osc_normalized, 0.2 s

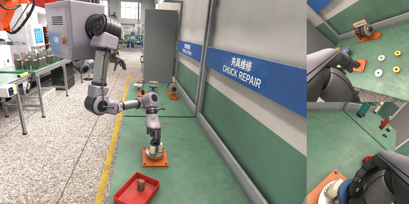R 223 -384 127, 0 0 -100, -56 -83 0, 26, tips 12 25 124, 22 67 126, 5 66 125, -12 43 56, -28 40 51. L 592 425 351, 0 0 -100, -100 0 0, 96, tips 15 12 123, 26 -105 124, 5 -106 125, -16 -106 122, -40 -102 103. Base. Camera -493 -1020 685, 69 64 -34, 69 -72 4

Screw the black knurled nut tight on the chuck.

[0.000, 0.000, 0.000, -0.002, -0.003, 0.001, 0.74, -0.047, -0.095, 0.031, 0.007, 0.051, 0.017, 0.000, 0.062, 0.024, 0.000, 0.000, 0.000, 0.000, 0.000, 0.000, 0.000, 0.000, 0.000, 0.000, 0.000, 0.000, -1.00, 0.000, 0.000, 0.000, 0.000, 0.000, 0.000, 0.000, 0.000, 0.000, 0.000, 0.000, 0.000, 0.000, 0.000, 0.000, 0.000, 0.000, 0.000]
